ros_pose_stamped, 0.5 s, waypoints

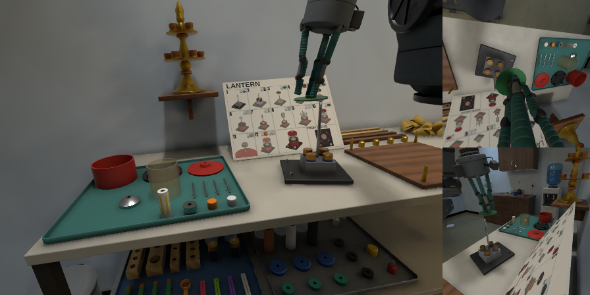R 393 -263 240, 20 10 -98, 4 99 10, 28. Base. Camera 254 328 286, 55 -78 -30, -83 -55 -7
pose: {position: {x: 0.3930, y: -0.2631, z: 0.2397}, orientation: {x: 0.023, y: 0.994, z: 0.050, w: 0.097}}
gripper: {position: 0.0281}
base: {forward: 0.0000, left: 0.0000, turn_left: 0.000}

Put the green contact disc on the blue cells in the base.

pose: {position: {x: 0.3763, y: -0.3040, z: 0.2322}, orientation: {x: 0.023, y: 0.994, z: 0.050, w: 0.097}}
gripper: {position: 0.0216}
